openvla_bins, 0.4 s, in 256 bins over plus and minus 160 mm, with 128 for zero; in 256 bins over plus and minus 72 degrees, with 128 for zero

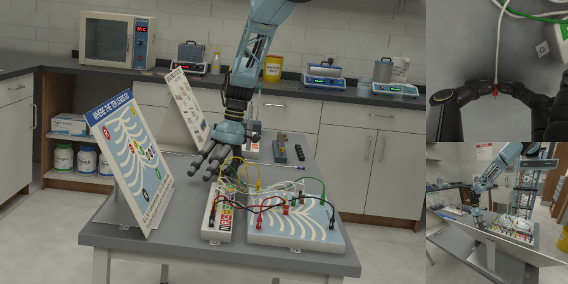R 32 104 1639, -17 97 14, -62 1 -78, 4, tips 0 -17 158, 30 122 160, 0 10 160, -30 120 161. Camera 1298, 9 -97 -24

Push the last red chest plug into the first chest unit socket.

131 99 121 128 128 128 0 128 130 127 128 122 132 128 126 127 128 125 131
